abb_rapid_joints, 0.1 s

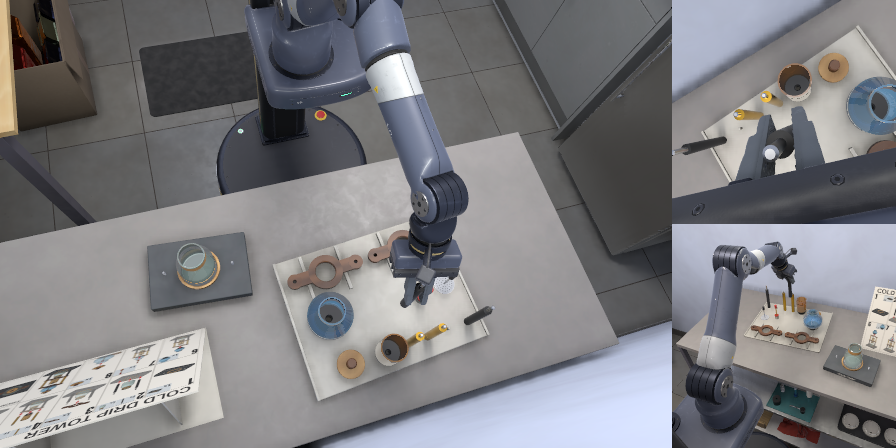R joints -5 50 53 -12 50 -155, 745 29 253, 47 -11 -88, -24 -97 -1, 17. Torso joints 545. Base. Camera 878 -243 1103, -33 19 -92, 28 95 9
MoveAbsJ [-5.3,50.4,52.8,-11.7,49.8,-155.1], vmax, fine, tool0;
g_MoveTo 16.9;
Set_torso [544.8];
Set_base [0.0,0.0,0.0];

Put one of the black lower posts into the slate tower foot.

MoveAbsJ [-1.7,47.0,58.7,-13.2,48.0,-152.9], vmax, fine, tool0;
g_MoveTo 0.4;
